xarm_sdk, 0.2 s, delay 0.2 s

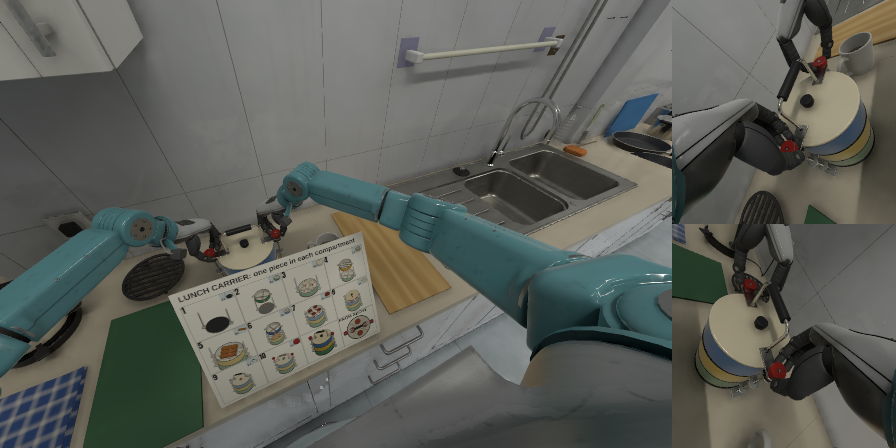R 605 -86 185, 0 0 -100, 78 62 0, 19, tips 12 30 124, 23 64 125, 6 63 124. L 608 94 186, 0 0 -100, -77 64 0, 24, tips 24 -28 124, 24 -67 125, 5 -67 125. Base. Head -26 45. Camera 104 -36 684, 64 -31 -70, -44 -90 0
right.set_servo_cartesian([605.2, -85.9, 184.6, -179.8, 0.0, 128.7])
right.set_gripper_position(166)
right.move_thumb(12.0, 30.0, 123.7)
right.move_index(23.2, 64.5, 124.7)
right.move_middle(5.7, 62.9, 123.7)
left.set_servo_cartesian([608.5, 93.9, 185.6, -179.9, 0.1, -130.0])
left.set_gripper_position(211)
left.move_thumb(23.6, -28.4, 123.6)
left.move_index(23.7, -67.0, 125.0)
left.move_middle(5.1, -67.5, 124.9)
base.move(0.0, 0.0, 0.0)
head.move(-25.8, 44.8)

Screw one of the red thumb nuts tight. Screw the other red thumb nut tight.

right.set_servo_cartesian([605.9, -84.6, 185.3, -179.9, -0.1, 128.6])
right.set_gripper_position(34)
right.move_thumb(15.5, 43.7, 119.8)
right.move_index(22.4, 58.4, 123.1)
right.move_middle(5.5, 59.7, 122.6)
left.set_servo_cartesian([608.2, 94.4, 185.1, -179.9, 0.1, -130.0])
left.set_gripper_position(246)
left.move_thumb(16.2, -25.3, 123.7)
left.move_index(23.7, -68.8, 125.0)
left.move_middle(5.9, -68.5, 124.9)
base.move(0.0, 0.1, 0.0)
head.move(-25.7, 44.8)
